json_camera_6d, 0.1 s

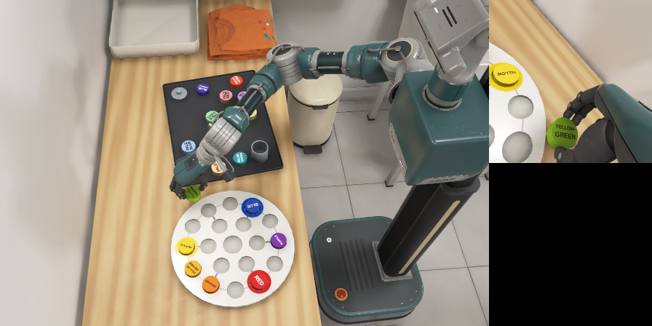R -147 77 1314, 0 54 84, -94 28 -18, 37, tips 15 20 124, 24 73 125, 6 72 125, -10 43 56, -22 42 51. Base. Camera 1232, -1 -54 -84
{"arm": {"position": [-0.147, 0.077, 1.314], "rotation": [0.332, 0.796, -0.506, -0.943, 0.281, -0.176], "gripper": 0.037, "thumb": [0.015, 0.020, 0.124], "index": [0.024, 0.073, 0.125], "middle": [0.006, 0.072, 0.125], "ring": [-0.010, 0.043, 0.056], "little": [-0.022, 0.042, 0.051]}, "base": [0.000, 0.000, 0.000]}

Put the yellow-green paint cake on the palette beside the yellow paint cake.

{"arm": {"position": [-0.150, 0.124, 1.295], "rotation": [0.378, 0.781, -0.497, -0.926, 0.322, -0.199], "gripper": 0.022, "thumb": [0.016, 0.033, 0.122], "index": [0.023, 0.066, 0.124], "middle": [0.006, 0.066, 0.124], "ring": [-0.010, 0.042, 0.056], "little": [-0.021, 0.041, 0.051]}, "base": [0.000, 0.000, 0.000]}
